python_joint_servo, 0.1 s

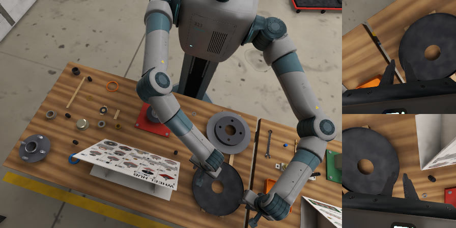R joints 96 -11 -122 63 -69 64 -93, 639 144 69, 0 0 -100, -34 -94 0, 26. L joints 77 41 -83 67 82 -85 5, 726 388 69, 0 0 -100, -34 -94 0, 26. Torso joints 785. Base. Camera 819 -5 1044, -39 -6 -92, -29 95 6
right.servo_j([1.672, -0.193, -2.121, 1.091, -1.197, 1.125, -1.626])
right.gripper.move(0.026)
left.servo_j([1.345, 0.723, -1.450, 1.167, 1.423, -1.475, 0.093])
left.gripper.move(0.026)
torso.move(0.785)
base.move(0.000, 0.000, 0.000)

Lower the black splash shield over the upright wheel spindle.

right.servo_j([1.611, -0.196, -2.109, 1.059, -1.253, 1.122, -1.625])
left.servo_j([1.309, 0.709, -1.455, 1.139, 1.409, -1.434, 0.082])
torso.move(0.786)
